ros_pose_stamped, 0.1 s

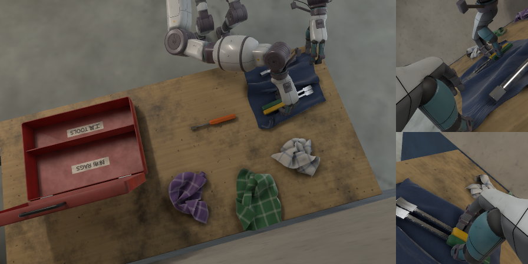R 903 6 823, -1 -2 -100, 99 11 -1, 34, tips 21 24 153, 31 77 155, 5 79 155. L 733 206 838, 41 -9 -91, -89 19 -42, 60, tips 21 -18 153, 30 -98 155, 6 -98 154. Base. Camera 1279 -448 2020, -29 5 -96, 30 95 -4
right_pose: {position: {x: 0.9026, y: 0.0058, z: 0.8235}, orientation: {x: 0.667, y: 0.745, z: -0.010, w: 0.001}}
right_gripper: {position: 0.0336}
right_thumb: {thumb_x: 0.0211, thumb_y: 0.0241, thumb_z: 0.1535}
right_index: {index_x: 0.0308, index_y: 0.0775, index_z: 0.1551}
right_middle: {middle_x: 0.0054, middle_y: 0.0787, middle_z: 0.1550}
left_pose: {position: {x: 0.7333, y: 0.2056, z: 0.8379}, orientation: {x: -0.614, y: 0.760, z: -0.166, w: 0.133}}
left_gripper: {position: 0.0597}
left_thumb: {thumb_x: 0.0213, thumb_y: -0.0180, thumb_z: 0.1534}
left_index: {index_x: 0.0298, index_y: -0.0980, index_z: 0.1546}
left_middle: {middle_x: 0.0059, middle_y: -0.0984, middle_z: 0.1541}
base: {forward: 0.0000, left: 0.0000, turn_left: 0.000}

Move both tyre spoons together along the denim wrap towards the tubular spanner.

right_pose: {position: {x: 0.9028, y: 0.0059, z: 0.8229}, orientation: {x: 0.666, y: 0.745, z: -0.010, w: 0.001}}
right_gripper: {position: 0.0187}
right_thumb: {thumb_x: 0.0242, thumb_y: 0.0601, thumb_z: 0.1435}
right_index: {index_x: 0.0291, index_y: 0.0551, index_z: 0.1467}
right_middle: {middle_x: 0.0062, middle_y: 0.0663, middle_z: 0.1503}
left_pose: {position: {x: 0.7336, y: 0.2057, z: 0.8371}, orientation: {x: -0.614, y: 0.760, z: -0.167, w: 0.133}}
left_gripper: {position: 0.0614}
left_thumb: {thumb_x: 0.0213, thumb_y: -0.0161, thumb_z: 0.1535}
left_index: {index_x: 0.0298, index_y: -0.0981, index_z: 0.1547}
